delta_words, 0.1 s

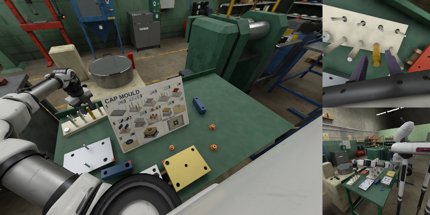R -428 501 453, 0 100 0, 46 0 89, 40. Base. Head -26 47. Camera 607, 0 73 68, 100 0 0

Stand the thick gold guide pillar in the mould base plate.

R right 1 down 15 tipaway 0 close 40
